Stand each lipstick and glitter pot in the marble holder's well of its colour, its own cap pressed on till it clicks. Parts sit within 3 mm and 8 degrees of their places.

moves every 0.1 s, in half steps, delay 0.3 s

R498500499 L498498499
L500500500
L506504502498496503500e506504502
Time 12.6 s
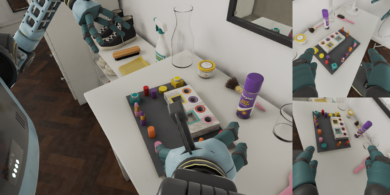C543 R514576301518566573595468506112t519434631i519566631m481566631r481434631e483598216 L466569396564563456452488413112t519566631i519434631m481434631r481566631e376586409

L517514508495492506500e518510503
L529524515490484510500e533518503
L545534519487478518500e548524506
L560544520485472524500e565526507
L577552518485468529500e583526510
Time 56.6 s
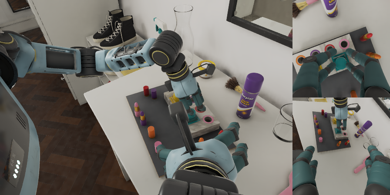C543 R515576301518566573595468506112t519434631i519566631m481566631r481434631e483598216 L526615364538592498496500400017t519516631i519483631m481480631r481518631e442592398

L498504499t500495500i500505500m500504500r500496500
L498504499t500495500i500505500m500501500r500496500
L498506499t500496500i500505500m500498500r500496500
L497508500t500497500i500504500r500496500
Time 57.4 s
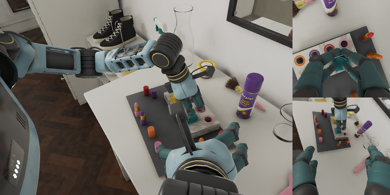C543 R515576301518566573595468506112t519434631i519566631m481566631r481434631e483598216 L526617363538592498496500400000t519506632i519493632m481485631r481509631e441592398

L502528501
L502528501m500504499
L501528498
Lt500496498i500506497
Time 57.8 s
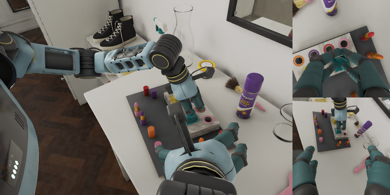C543 R514576301518566573595468506112t519434631i519566631m481566631r481434631e483598216 L526618363538592499496500400000t519505632i519493632m481486630r481507630e441593397

Lt500497498
hold
hold
Li500505498
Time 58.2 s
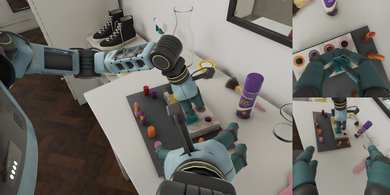C543 R514576301518566573595468506112t519434631i519566631m481566631r481434631e483598217 L526618364538592499496501400000t519505631i519493632m481486629r481506629e441593397

L500518500
L498504499
L498490499t500499499i500503498m500503501r500500501
L498480499t500506500i500495499m500499501r500506502e504490505
L498470489t500514500i500487500m500494502r500513502
L499466474t500515500i500485500m500491501r500515501
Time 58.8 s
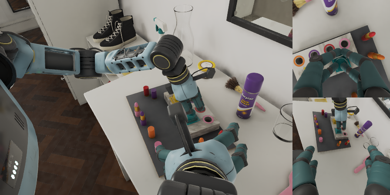C543 R514576301518566573595468506112t519434631i519566631m481566631r481434631e483598217 L526618364537593499496501400000t519506631i519493631m481487629r481506629e441593397

L502474451m500493501r500511501
L510484424500500497500i500494500
L513494404
L513498394501502496500
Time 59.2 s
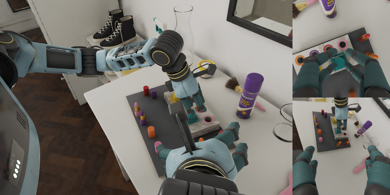C543 R514576301518566573595468506112t519434631i519566631m481566631r481434631e483598216 L526614361538592499496500400022t519519631i519482631m481482631r481517631e443591397

L511502400
L507508418498502496500t500499500i500501500
L504510445
L502508471
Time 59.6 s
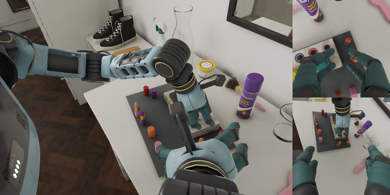C543 R515576301518567573595468506112t519434631i519566631m481566631r481434631e483598216 L529613346539592499496500400028t519522631i519478631m481479631r481521631e449592390

hold
hold
L497500500
hold
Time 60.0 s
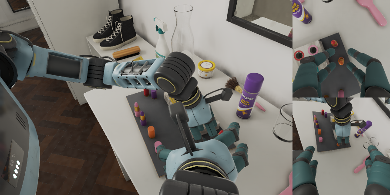C543 R515576301518566573595468506112t519434631i519566631m481566631r481434631e483598216 L530614337540592498495500400026t519521631i519479631m481479631r481521631e452593383

L497502500e501496506
L497518500501500498500
L498534503
L498544503
L499544502500500500500t500496500i500504500m500505500r500495500
L497534500
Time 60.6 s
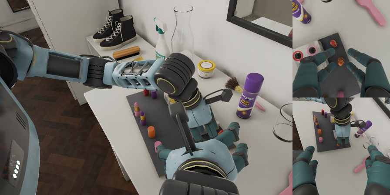C543 R515576301518566573595468506112t519434631i519566631m481566631r481434631e483598216 L530615337541591498495500400026t519521631i519479631m481479631r481521631e452592383

L497522500t500495500i500504500m500505500r500495500
L497512500t500495500i500504500m500505500r500495500
Lt500496500i500504500m500505500r500495500
Lt500495500i500504500m500501500r500499500
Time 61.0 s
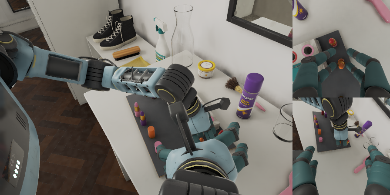C543 R515576301518566573595468506112t519434631i519566631m481566631r481434631e483598216 L530622337541591498495500400021t519518631i519481631m481482631r481518631e450595384

Lt500495500i500504500m500499500
Lt500495500i500504500
Lt500495500i500504500
Lt500495500i500504500
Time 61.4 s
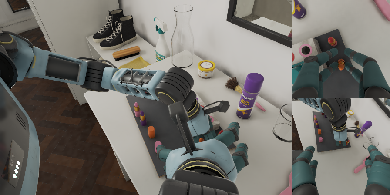C543 R514576301518566573595468506112t519434631i519566631m481566631r481434631e483598216 L530624337541591498495500400011t519513631i519486631m481485632r481515632e450595384

Lt500496500i500504500
Li500504500
L498496503t500499499i500502499m500504499r500496499
L497478510t500496498i500507497m500509497r500491497
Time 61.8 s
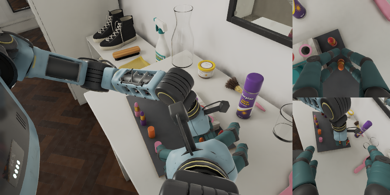C543 R515576301518566573595468506112t519434631i519566631m481566631r481434631e483598216 L530624337541591498495500400000t519507631i519490631m481484632r481515631e450595383

L496454522500498500500i500505497m500508497r500492497
L496426542500496500500t500498499i500503498m500505498r500495498
L496410565500494500500m500505498
L495418586500494500500e499464544
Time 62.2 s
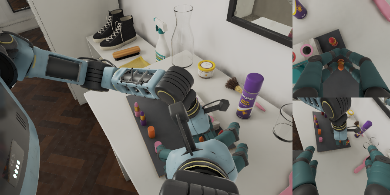C543 R515576301518566573595468506112t519434631i519566631m481566631r481434631e483598216 L530622338541591498495500400000t519505631i519492631m481485631r481514631e450595384

L494438604500492500500e487470553
L493464618502490501500e474478558
L494482626500490500500e465486556
L494494631500490500500e459488554
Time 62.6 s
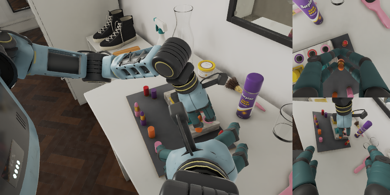C543 R515576301518566573595468506112t519434631i519566631m481566631r481434631e483598216 L529609349541591499498500400000t519505631i519492630m481485631r481514631e450591388

L494498631500490500500e457488550
L492498627502490501500e461486545
L493500618503490500500
L495516606502490501500
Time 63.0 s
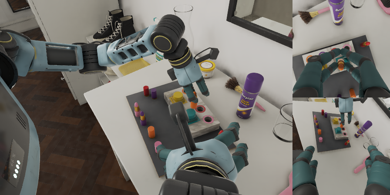C543 R515576301518566573595468506112t519434631i519566631m481566631r481434631e483598216 L529606369541591501504499400000t519505630i519492630m481485631r481514631e445588398

L495532592501492498500
L495544569500494500500
L496546548
L497532528
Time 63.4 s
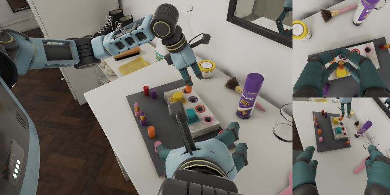C543 R514576301518566573595468506112t519434631i519566631m481566631r481434631e483598216 L528607388540592504509500400000t519505630i519492630m481485631r481514631e438586405

hold
L498504503
hold
hold
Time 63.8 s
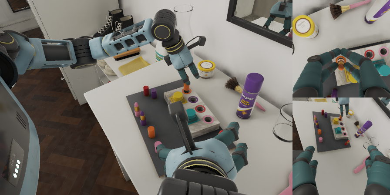C543 R514576301518566573595468506112t519434631i519566631m481566631r481434631e483598216 L528614397540592504511500401000t519505630i519492630m481485631r481514631e434588407

hold
hold
L498498496
hold
hold
L498498499
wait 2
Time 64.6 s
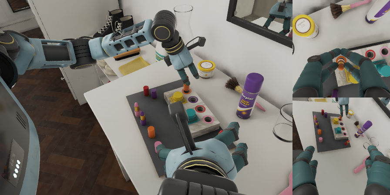C543 R514576301518566573595468506112t519434631i519566631m481566631r481434631e483598216 L527614397540592504511500401000t519505630i519492630m481485631r481514631e434588407

L498500499
L501504498
L501508498
L501512498
L498512499
L498512499
L497510500
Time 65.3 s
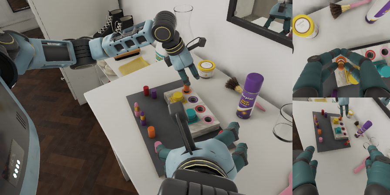C543 R514576301518566573595468506112t519434631i519566631m481566631r481434631e483598216 L528615396540592504511500401000t519505630i519492630m481485631r481514631e434588407

L497512500
L497512500
L498512499
L498510499
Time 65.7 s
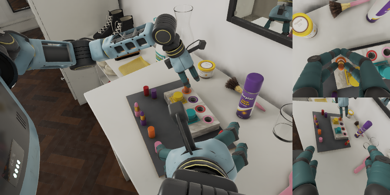C543 R514576301518566573595468506112t519434631i519566631m481566631r481434631e483598216 L528617396540592504511500401000t519505630i519492630m481485631r481514631e434589406

hold
hold
hold
hold
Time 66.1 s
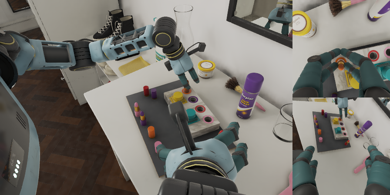C543 R514576301518566573595468506112t519434631i519566631m481566631r481434631e483598216 L528619396540592504511500401000t519505630i519492630m481485631r481514631e433589406

L498496499t500500499i500502499m500504498r500496498
L498492499t500504500i500499500m500502499r500498499
L498478499t500514501i500488501m500494500r500506500
L498464499t500516501i500486501m500492500r500508500
L497450498r500508500
L492444494r500505500
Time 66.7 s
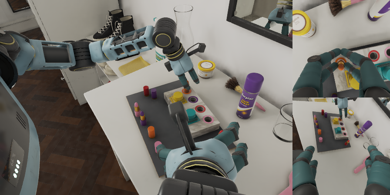C543 R514576301518566573595468506112t519434631i519566631m481566631r481434631e483598216 L528619396540592504511500401000t519506630i519492630m481485631r481514631e433589406

L483456479500504500500r500502500
L471474465500508500500e491496508
L457490445500514500500e478504509
L445498430500516500500
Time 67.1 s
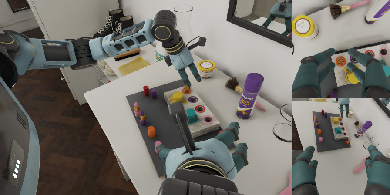C543 R514576301518566573595468506112t519434631i519566631m481566631r481434631e483598216 L528613396540591504511500401027t519522631i519479631m481478631r481522631e434588407

L433500416500520500500
L424500405499522502500
L420500397499524502500
L419500395499524502500
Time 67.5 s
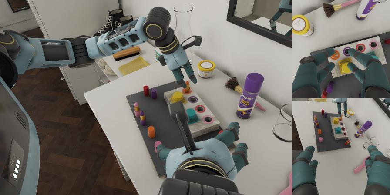C543 R514576301518566573595468506112t519434631i519566631m481566631r481434631e483598216 L522609389541591502505500400028t519522631i519478631m481477631r481523631e432588408

L420502397500524500500
L424506402500524500500
L429524411499522502500
L439542421499520502500e478520493
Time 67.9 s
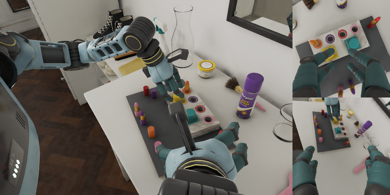C543 R514576301518566573595468506112t519434631i519566631m481566631r481434631e483598216 L510610373541591497492501400028t519522631i519478631m481477631r481523631e427591408

L453554439499514502500
L467554457499510502500
L480536477
L490520490
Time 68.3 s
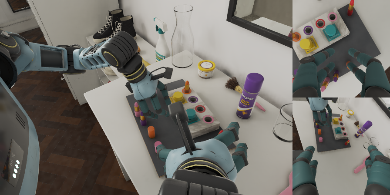C543 R514576301518566573595468506112t519434631i519566631m481566631r481434631e483598216 L498613358540591493480501402028t519522631i519478631m481477631r481523631e423594407

hold
hold
hold
hold
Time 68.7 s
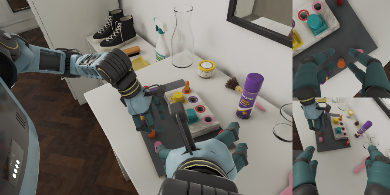C543 R514576301518566573595468506112t519434631i519566631m481566631r481434631e483598216 L494620352539591491476500403028t519522631i519478631m481477631r481523631e420596406

L497510500
L497522500
L496530502
L499528502t500495500i500505500m500504500r500495500
L497522500
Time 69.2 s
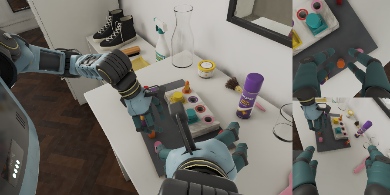C543 R514576301518566573595468506112t519434631i519566631m481566631r481434631e483598216 L494620352539592490476500403028t519522631i519478631m481477631r481523631e420596406

L498516499t500495500i500505500m500504500r500495500
Lt500494500i500505500m500504500r500495500
Lt500495500i500505500m500504500r500495500
Lt500494500i500505500m500504500r500495500
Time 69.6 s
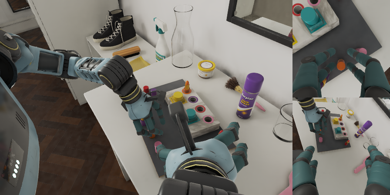C543 R514576301518566573595468506112t519434631i519566631m481566631r481434631e483598216 L494625352539592490476500403022t519519631i519481631m481479631r481520631e418597406

Lt500494500i500505500m500499500r500501500
Lt500494500i500505500
Lt500494500i500505500
Lt500495500i500505500
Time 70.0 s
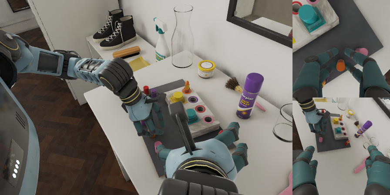C543 R514576301518566573595468506112t519434631i519566631m481566631r481434631e483598216 L494626352539592491476500403010t519513631i519486631m481482631r481516631e417598406

Li500505500
Lt500497498i500505498m500506499r500494498
L499496502t500499499i500504499m500505500r500495500
L504482508m500502500r500498500
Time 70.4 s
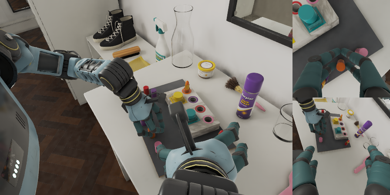C543 R514576301518566573595468506112t519434631i519566631m481566631r481434631e483598216 L494626352539592491476500403000t519505632i519492632m481481631r481518631e417598406

L511462516498498499500t500495498i500507497m500504498r500496498
L523432533498496499500r500495498
L535410547500492500500
L547398564500490500500m500504499
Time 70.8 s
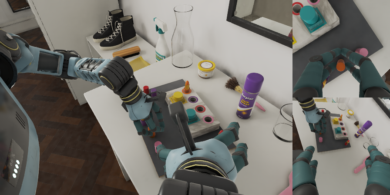C543 R514576301518566573595468506112t519434631i519566631m481566631r481434631e483598216 L494625353539592490476500403000t519506631i519493632m481482632r481516632e418597406

L557402574500488500500
L566426585500486500500t500496498i500506497
L569454590501484498500
L571476594501482498500i500505498e526472509
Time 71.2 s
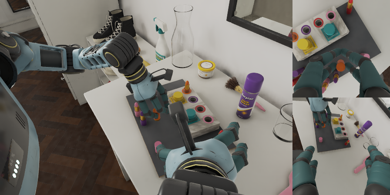C543 R514576301518566573595468506112t519434631i519566631m481566631r481434631e483598216 L500611361540591492480500402000t519505631i519493631m481482631r481516631e423594407

L573490596501482498500t500497499
L570496593501484498500
L566498588501486498500
L558500579501486498500
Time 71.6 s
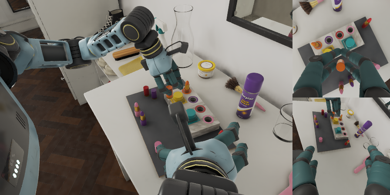C543 R514576301518566573595468506112t519434631i519566631m481566631r481434631e483598216 L512603376540592495489499401000t519505631i519493631m481482631r481516631e429589409

L551502569501488498500
L538506552501490498500
L526510535i500505498
L513510520t500498499
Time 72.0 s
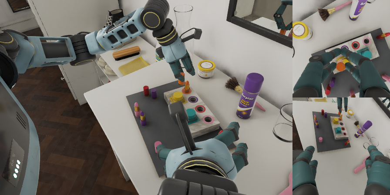C543 R515576301518566573595468506112t519434631i519566631m481566631r481434631e483598216 L523603390540592498497499400000t519505631i519493631m481482631r481516631e433585409

hold
L500502503i500504498
hold
hold
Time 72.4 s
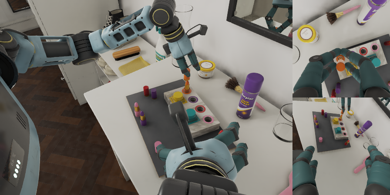C543 R514576301518566573595468506112t519434631i519566631m481566631r481434631e483598216 L528604396540592499500499400000t519505631i519493631m481482631r481516631e436584408

L498500499i500504498
L500504497
L500508497502500501500
L500510497i500504498
L498512499
L498512499
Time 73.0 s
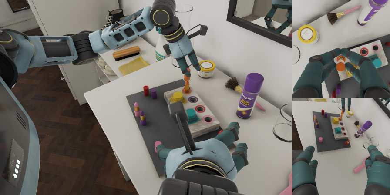C543 R514576301518566573595468506112t519434631i519566631m481566631r481434631e483598216 L528605396541591500500500400000t519506631i519493631m481482631r481516631e436584408

L498514499
L498512499
L498512499
L498512499
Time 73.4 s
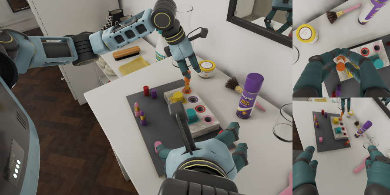C543 R514576301518566573595468506112t519434631i519566631m481566631r481434631e483598216 L528607396540592500500500400000t519505631i519493631m481482631r481516631e436585408

L498514499
L498514499
L498514499
L498512499
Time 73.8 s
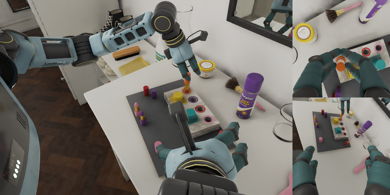C543 R514576301518566573595468506112t519434631i519566631m481566631r481434631e483598216 L528609396540592500500500400000t519505631i519493631m481482631r481516631e435585408

L498512499
L497512500
L497512500i500503498
L497512500
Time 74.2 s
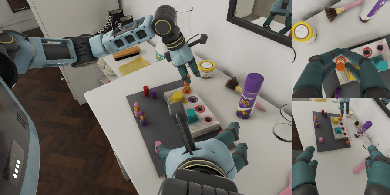C543 R514576301518566573595468506112t519434631i519566631m481566631r481434631e483598216 L528612396540592500500500400000t519505631i519493631m481482631r481516631e435586407

L498512499t500499498
hold
L498504499
hold
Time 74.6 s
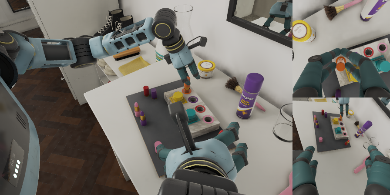C543 R514576301518566573595468506112t519434631i519566631m481566631r481434631e483598216 L528614396540592500500500400000t519505631i519492631m481482631r481516631e434587407

hold
Lt500498500
L498496499t500503501i500498500m500502499r500498499
L498494499t500512501i500489501m500499500r500503500
L498490499t500518501i500484501m500496500r500506500
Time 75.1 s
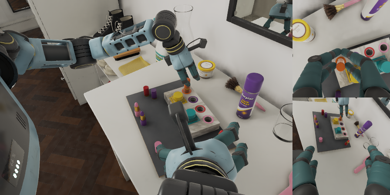C543 R514576301518566573595468506112t519434631i519566631m481566631r481434631e483598216 L528615396540592500500500400000t519506630i519493630m481482631r481516631e434588407

L497482500i500486501r500506500
L497474500t500508500
L497472500t500502500i500497500r500502500
L497472500t500495500i500505500m500505500r500495500
L497478500t500495500i500505500m500505500r500495500
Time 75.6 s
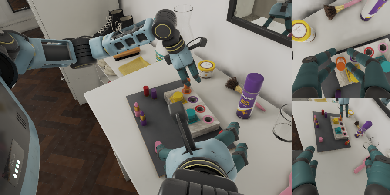C543 R514576301518566573595468506112t519434631i519566631m481566631r481434631e483598216 L528614396540592500500500400026t519522631i519480631m481479631r481520631e434587407

L498484499t500495500i500505500r500495500
Lt500495500i500505500m500505500r500495500
L498496499t500494500i500506500m500505500r500495500
Lt500494500i500506500r500495500
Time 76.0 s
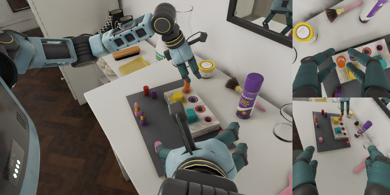C543 R514576301518566573595468506112t519434631i519566631m481566631r481434631e483598216 L528609396540592500500500400024t519520631i519480631m481481631r481519631e435586407

L497500500t500494500i500506500m500505500r500495500
L498502499t500494500i500506500m500505500r500495500
L498504499t500494500i500506500r500495500
L498506499t500494500i500506500m500505500r500495500
